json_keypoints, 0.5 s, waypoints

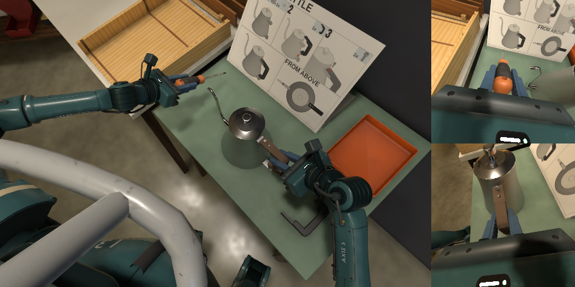R 437 -80 122, 32 72 -61, 92 -40 0, 22. L 551 243 149, 77 -35 -53, -42 -91 -1, 31. Base. Camera 181 -96 782, 32 26 -91, 42 -90 -11
{"right": {"points": [398.3, -166.9, 195.5, 417.6, -71.7, 122.2, 455.7, -88.3, 122.3]}, "left": {"points": [458.1, 285.4, 212.4, 539.8, 219.8, 148.4, 561.3, 266.4, 148.7]}, "base": [0.0, 0.0, 0.000]}

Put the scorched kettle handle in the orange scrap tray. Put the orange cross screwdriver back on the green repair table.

{"right": {"points": [398.2, -167.1, 195.5, 427.4, -76.2, 122.2, 445.7, -84.2, 122.2]}, "left": {"points": [447.9, 299.1, 161.6, 541.0, 245.4, 107.3, 549.4, 263.6, 107.6]}, "base": [0.0, 0.1, 0.000]}
